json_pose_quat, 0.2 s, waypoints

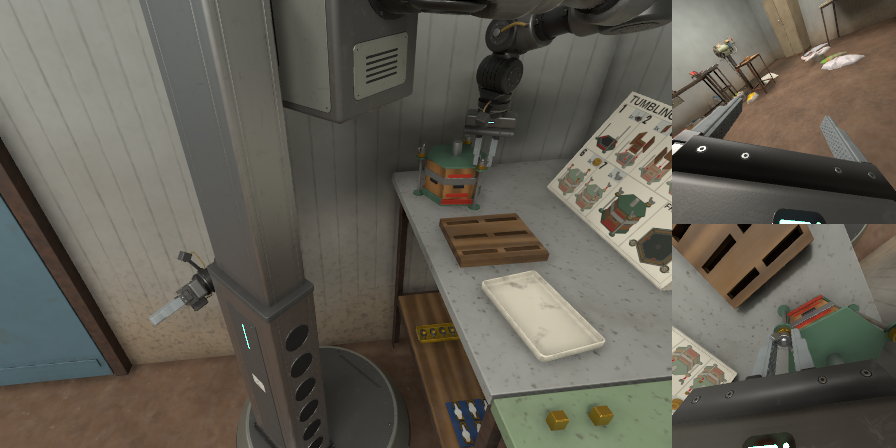R 472 -167 991, 0 0 -100, -41 91 0, 21. L -284 220 747, -99 -1 -14, 8 77 -63, 110. Base. Camera -399 -533 1422, 57 59 -57, 70 -71 -5
{"right": {"position": [0.472, -0.167, 0.991], "rotation": [0.000, 0.211, -0.977, -0.001], "gripper": 0.021}, "left": {"position": [-0.284, 0.220, 0.747], "rotation": [0.615, -0.254, -0.711, 0.226], "gripper": 0.110}, "base": [0.000, 0.000, 0.000]}

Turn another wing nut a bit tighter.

{"right": {"rotation": [0.000, 0.165, -0.986, -0.001], "gripper": 0.017}, "left": {"position": [-0.284, 0.220, 0.748]}}
